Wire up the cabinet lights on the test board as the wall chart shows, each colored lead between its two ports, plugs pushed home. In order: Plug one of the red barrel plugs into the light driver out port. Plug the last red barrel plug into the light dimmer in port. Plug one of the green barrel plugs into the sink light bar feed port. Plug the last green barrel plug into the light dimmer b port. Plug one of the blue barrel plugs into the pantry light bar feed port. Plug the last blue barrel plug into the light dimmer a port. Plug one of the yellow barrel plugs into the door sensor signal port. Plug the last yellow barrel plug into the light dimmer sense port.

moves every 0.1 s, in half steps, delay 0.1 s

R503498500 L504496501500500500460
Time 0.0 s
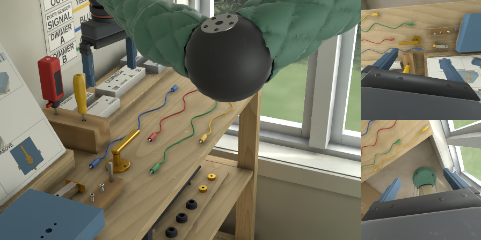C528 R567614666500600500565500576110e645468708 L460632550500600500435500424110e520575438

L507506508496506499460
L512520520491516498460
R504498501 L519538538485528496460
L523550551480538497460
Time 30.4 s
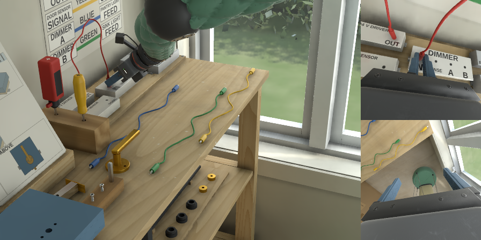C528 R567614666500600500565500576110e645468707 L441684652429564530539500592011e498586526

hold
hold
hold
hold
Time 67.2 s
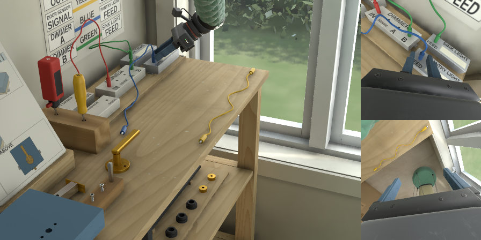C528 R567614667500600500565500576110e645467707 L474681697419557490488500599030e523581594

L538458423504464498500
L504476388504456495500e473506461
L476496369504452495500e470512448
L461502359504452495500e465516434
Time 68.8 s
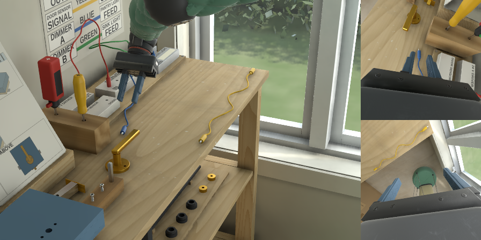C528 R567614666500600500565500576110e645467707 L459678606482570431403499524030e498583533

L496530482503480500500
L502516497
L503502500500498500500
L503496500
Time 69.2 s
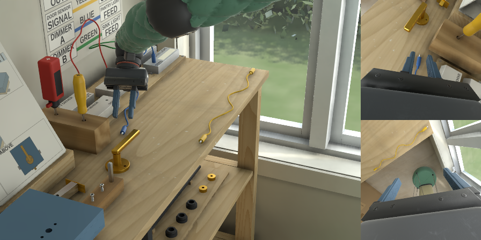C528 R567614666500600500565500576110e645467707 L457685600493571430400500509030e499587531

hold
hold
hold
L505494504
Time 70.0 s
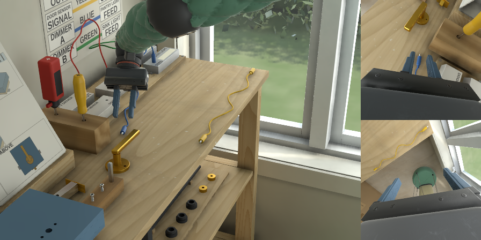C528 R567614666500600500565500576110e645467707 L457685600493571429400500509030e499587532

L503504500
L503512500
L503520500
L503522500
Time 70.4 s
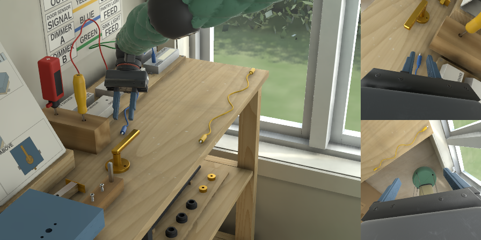C528 R567614666500600500565500576110e645467707 L457687600493571429400500509030e500588532

L504522501
L503520500
L503516500
L503512500
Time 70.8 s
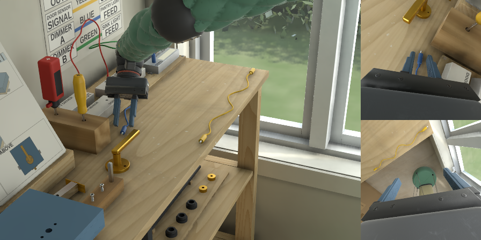C528 R567614666500600500565500576110e645467707 L457692600493570429400500509030e501591534

L503508500
L503504500
L503502500
L504500501
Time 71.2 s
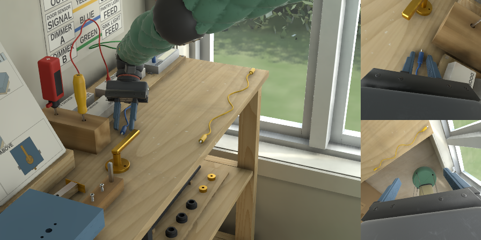C528 R567614666500600500565500576110e645467707 L457694600493571429400500509030e502592535

hold
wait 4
L502496497
hold
hold
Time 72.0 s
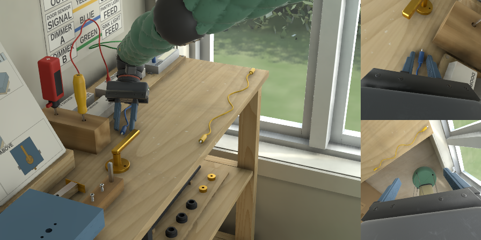C528 R567614666500600500565500576110e645467707 L457695600493571430400500509030e502593535

hold
L504496501500502500470
hold
L503496500
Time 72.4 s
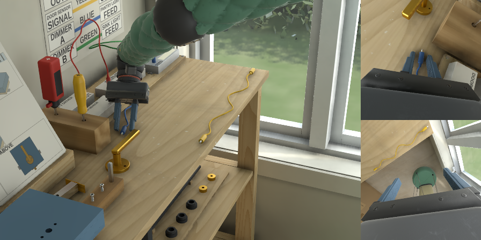C528 R567614666500600500565500576110e645467707 L457695600493571430401500510027e502593535

hold
L503492500502498501500
L503470500508496503500
L503446502515494504500e486474479
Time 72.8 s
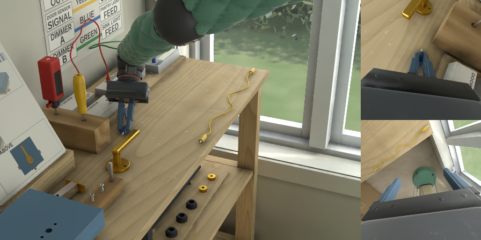C528 R567614666500600500565500576110e645467707 L457694600493571430400499509011e502592535

L502422514528490507500
L502412532538486510500
L501428557547482512500
L502456578551480512500
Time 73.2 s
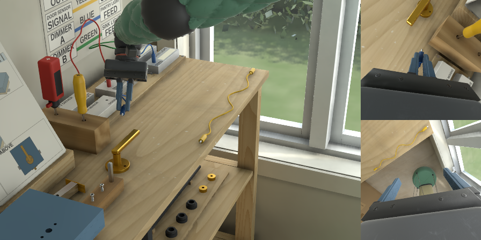C528 R567614666500600500565500576110e645467707 L457679605493584446400492501011e497585523

L501478592553480514500
L500486597554480515500e506514502
L501490595554480515500e507518501
L501490595554480515500e510524500
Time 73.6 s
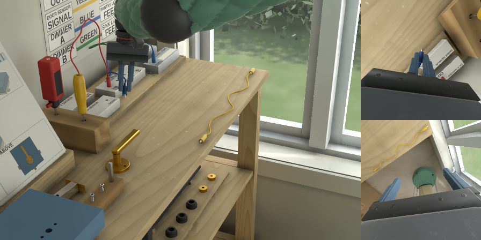C528 R567614666500600500565500576110e645467707 L457675623489597479403485483011e497585518

L501490595556480516500e512532504
L501488595554482515500
L501488595557482515500
L501490595554480515500
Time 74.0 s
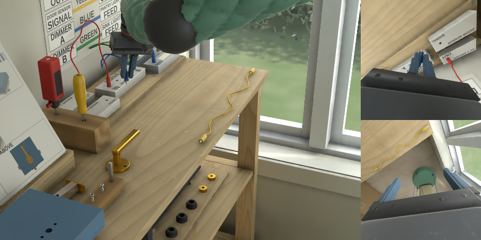C528 R567614666500600500565500576110e645467707 L456673643480597514408486464011e499589515

L501492595554480515500
L502496598554482515500
L492510588550484514500e530560539
L485524580543484513500e534562550
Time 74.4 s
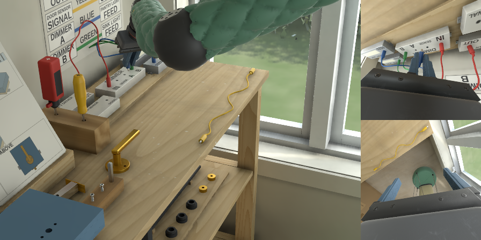C528 R567614666500600500565500576110e645467707 L455672662467583544415494448011e503598516

L481532559531488509500
L486530537518494506500
L492518517509496505500
hold
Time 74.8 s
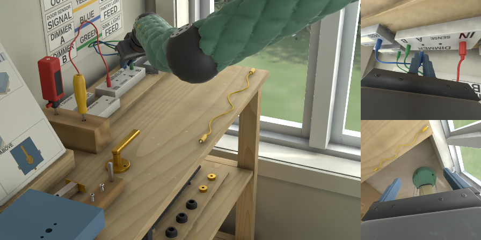C528 R567614666500600500565500576110e645467707 L451678673459572556419500441011e508607522

L503498500502500501500
hold
hold
hold
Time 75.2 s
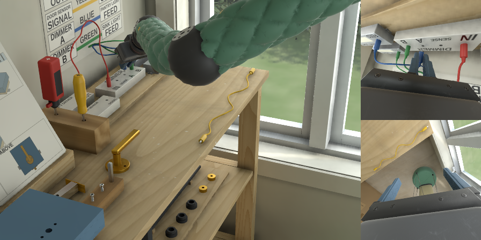C528 R567614666500600500565500576110e645467707 L451679673458571557419500441011e509609523

hold
hold
L503496502
hold
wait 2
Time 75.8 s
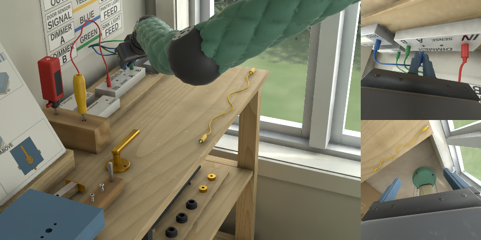C528 R567614666500600500565500576110e645467707 L451679673458571557419500441011e509609523

L501502498
L500506497
L501508498
L503508500
L503510500
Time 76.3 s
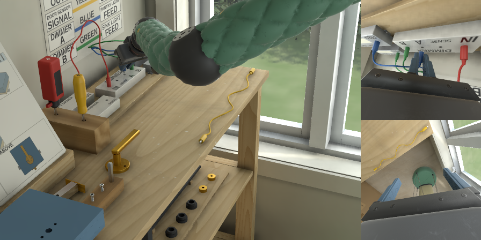C528 R567614666500600500565500576110e645467707 L450680673458571557419500441011e509609524

L504512498
hold
hold
hold
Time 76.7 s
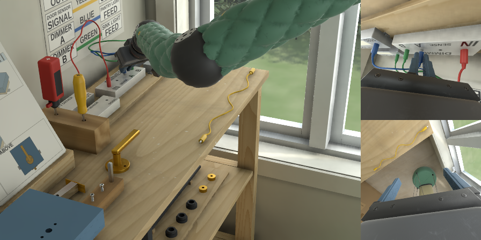C528 R567614666500600500565500576110e645467707 L450682673458570557419500441011e510610524

L503510500
L503514500
L503514500
L503516500
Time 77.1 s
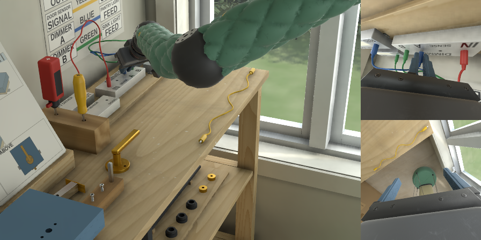C528 R567614666500600500565500576110e644467707 L450683673458570558419500441011e510611524

hold
hold
hold
hold
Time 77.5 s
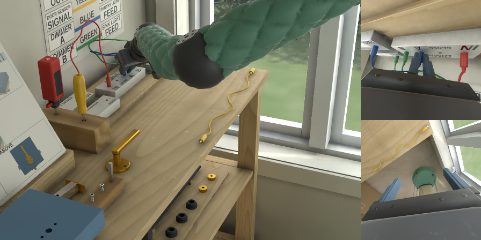C528 R567614666500600500565500576110e644467707 L450684673458570558419500441011e511611524

hold
hold
hold
hold
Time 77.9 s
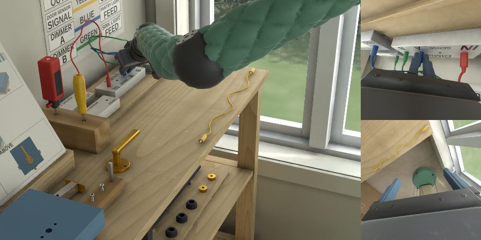C528 R567614666500600500565500576110e644467707 L450684673458570558419500441011e511611524

hold
L503500500
L503494500
hold
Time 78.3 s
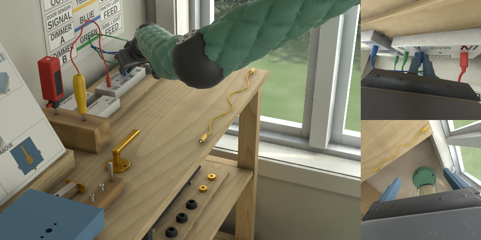C528 R567614666500600500565500576110e644467707 L450684673458570557419500441011e511611524

L503492500
hold
hold
hold
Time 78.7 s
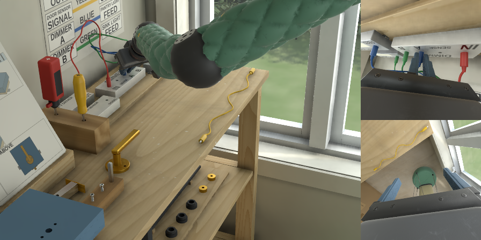C528 R567614666500600500565500576110e645467707 L450684673458571557419500441011e510611524

hold
hold
L503494500
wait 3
L503496500500500500518
hold
hold
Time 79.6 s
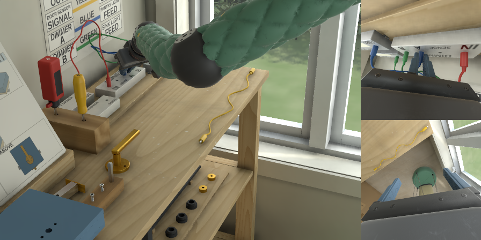C528 R567614666500600500565500576110e645467707 L450684673459571557419500441011e510611524

hold
L504498498
hold
L508490493
L518472481497502500500
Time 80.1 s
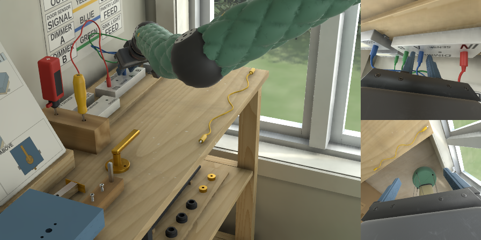C528 R567614666500600500565500576110e645467707 L450683673459571557419500441029e510611524

L532454459490504500500
L548444439481510498500
L559450419470514496500
L568470408458520495500e469442462
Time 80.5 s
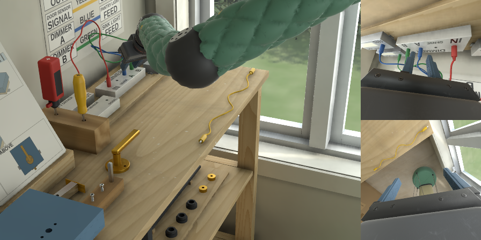C528 R567614666500600500565500576110e645467707 L456676666461575553418497444029e507606515

L569490406451524494500e472444478
L569502406449526493500e479454488
L568504404447526493500
L568504408448526492500
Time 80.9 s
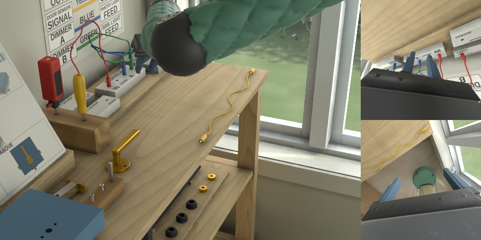C528 R567614666500600500565500576110e645467707 L469673646470590533410484460029e502595505

L566502407447524493500
L570502405445524492500e489476514
L570504405445526492500e490480515
L567504405447526493500e494486518
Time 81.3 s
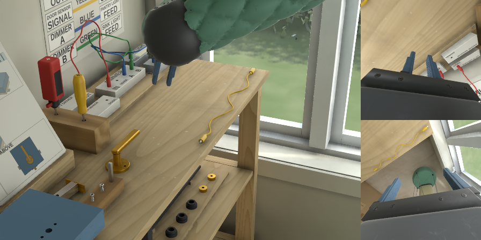C528 R567614666500600500565500576110e645467707 L483674627477597503404478484029e499589503

L568504404447526493500e495492519
L568502404447524493500e495494522
L569506406445524492500
L565508411447524493500
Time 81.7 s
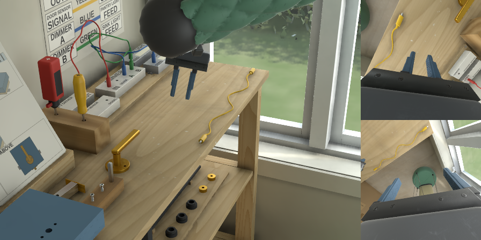C528 R567614666500600500565500576110e645467707 L496676607480594472402481509029e498585503

L558516421448524495500
L545528436452522496500e498504554
L533536458458518495500e493488576
L518534481470514496500e492482581
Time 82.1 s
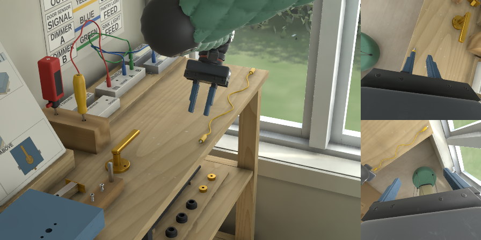C528 R567614666500600500565500576110e645467707 L508680591476580445405492530029e498586508

L509526492480508497500e495486567
L504512498e499496540
L504500498497502500500
hold
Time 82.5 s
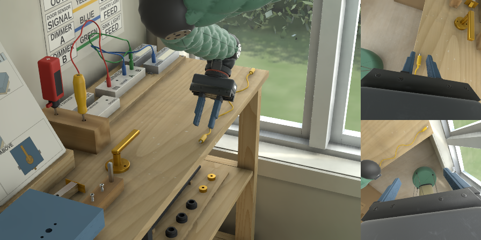C528 R567615667500600500565500576110e645467707 L510686588474571435407500537029e497583518

hold
L502512501500498500500e500498526
L500528503500496500500e501496541
L500532503e501500537
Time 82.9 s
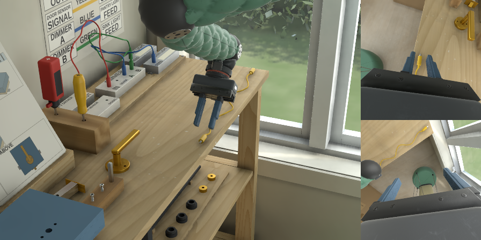C528 R567614666500600500565500576110e645467707 L510687588473571435407500537029e496582520

L502526501
L503518500
L504512498
L504508498
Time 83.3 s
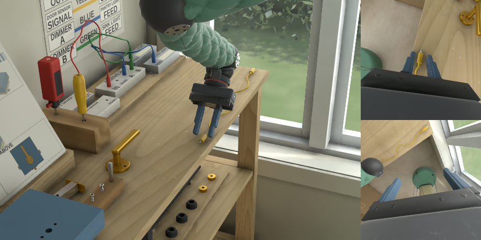C528 R567615667500600500565500576110e645467707 L510693589474571434407500536029e497583523

L503504500
L502502501
L502502501
hold
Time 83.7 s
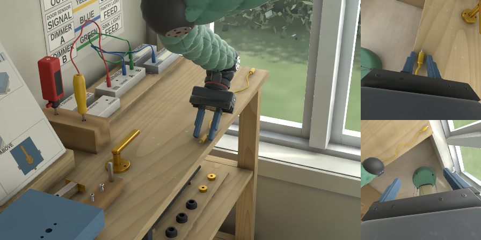C528 R567614666500600500565500576110e645467707 L510694588474571434407500536029e497584524

hold
hold
L503498500500500500470
hold
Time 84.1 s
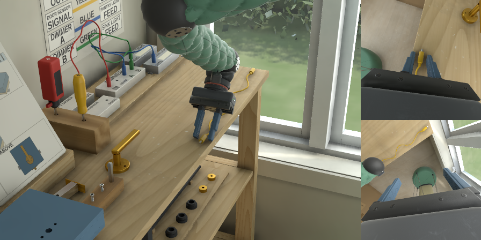C528 R567614666500600500565500576110e645467707 L510695589474571434407500536029e497584524

hold
hold
L503482500504498501500
L500456500512494501500
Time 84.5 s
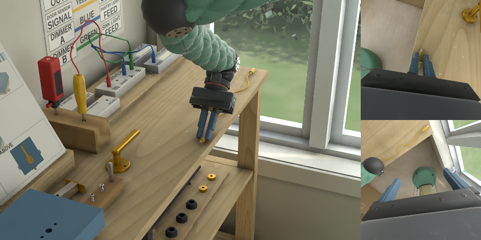C528 R567614666500600500565500576110e645467707 L510695589474571434407500536011e497584524

L492430504523488503500
L479416511535482504500e485452432
L459422523545478505500e487450426
L439446536551474507500
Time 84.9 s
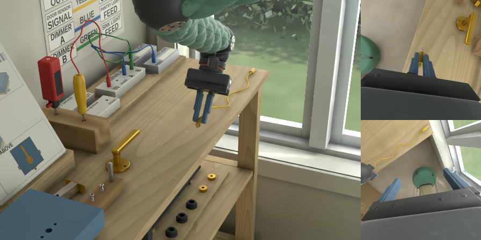C528 R567614666500600500565500576110e645467707 L506681590478582447404491526011e495577513

L424470545555472508500
L416484548555474508500
L413488549555474508500
L415490550555474508500e508504455
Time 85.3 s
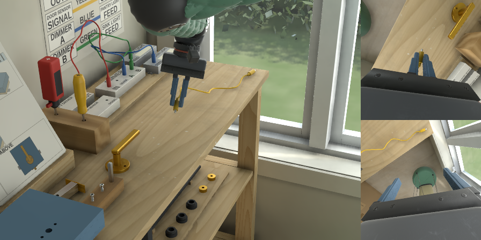C528 R567614666500600500565500576110e645467707 L490675599481595477402481502011e494571498

L415490550557474509500e509508463
L415488550557474509500e509512469
L413488549557474509500e511520473
L418490550555474508500e511526483
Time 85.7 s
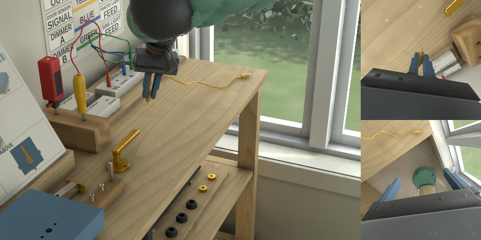C528 R567614666500600500565500576110e645467707 L472674609477597511405480475011e496572487

L416492548555474508500
L412492550558472507500
L419502551555474508500
L428516553549478508500
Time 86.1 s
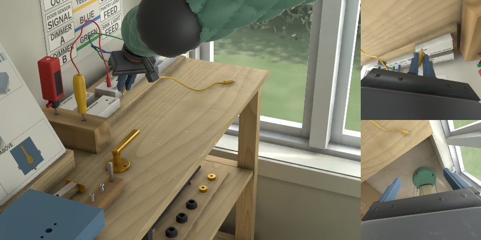C528 R567614666500600500565500576110e645467707 L454672619467585541413490452011e499577482

L446530549539482508500
L465532538526488505500e512558543
L483526525516492502500e507542539
L496512512e503522528
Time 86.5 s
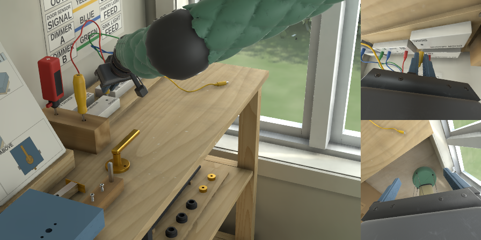C528 R567614666500600500565500576110e645467707 L443678628459572556419500441011e502588485

hold
hold
hold
L503498500
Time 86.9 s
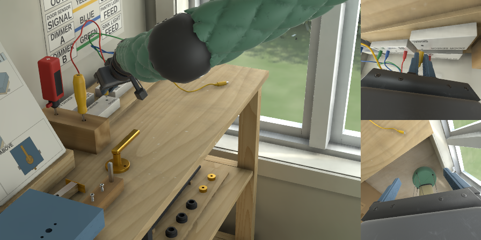C528 R567614666500600500565500576110e645467707 L442679629458571557420501440011e503590486

hold
L503502502
L503506502
L503508502
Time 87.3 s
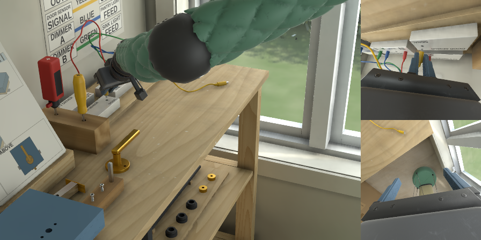C528 R567614666500600500565500576110e645467707 L442680629458571557420501440011e503590487

L503506500
L504508498
L504510498
L503508500
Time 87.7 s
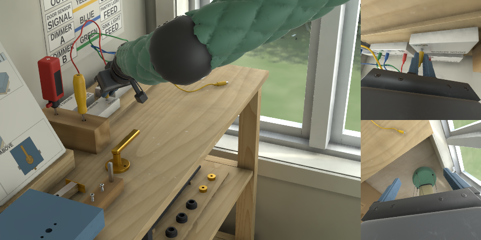C528 R567614666500600500565500576110e645467707 L442682629458571557420501440011e503592487

hold
hold
hold
L503508500
